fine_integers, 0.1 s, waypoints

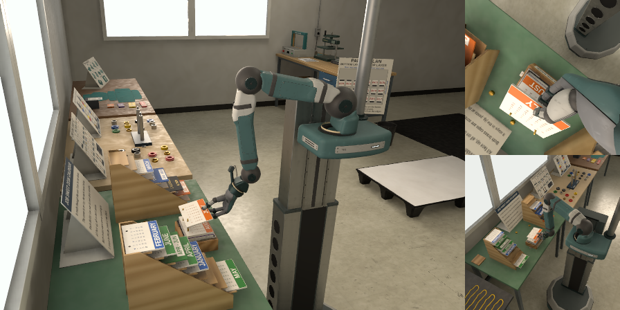R -76 -468 959, -15 -95 -26, -7 27 -96, 0, tips 15 39 124, 21 53 125, 5 53 124. Base. Camera 1214 -821 1750, -87 31 -38, 33 94 2
-7590,-46779,95868,-606,-23681,18063,0,1501,3877,12384,2052,5291,12459,466,5330,12417,0,0,0

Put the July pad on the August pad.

-7590,-46787,95442,-609,-23599,18119,0,1602,3877,12384,2052,5191,12459,466,5230,12417,26,0,3
